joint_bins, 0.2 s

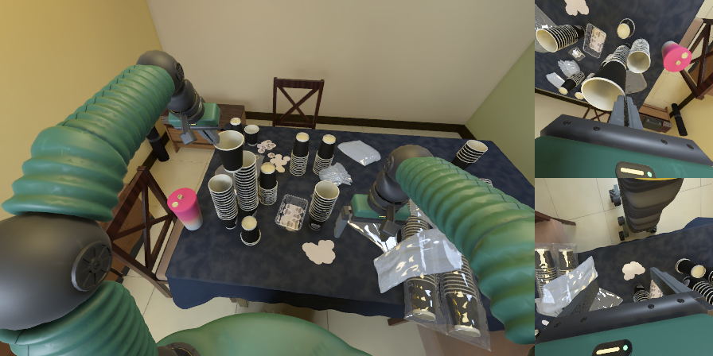R joints 1 0 -2 113 0 66 -3, 397 -214 1125, 0 0 -100, 0 100 0, 110. L joints 6 11 2 80 6 62 -4, 586 211 1264, 46 -6 -89, -1 100 -8, 5. Torso joints 669. Base. Head 6 49. Camera 111 8 1654, 65 7 -75, 10 -100 0

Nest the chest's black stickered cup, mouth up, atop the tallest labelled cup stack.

128 128 128 128 128 128 128 255 121 152 129 96 121 135 138 0 128 128 128 128 128 128
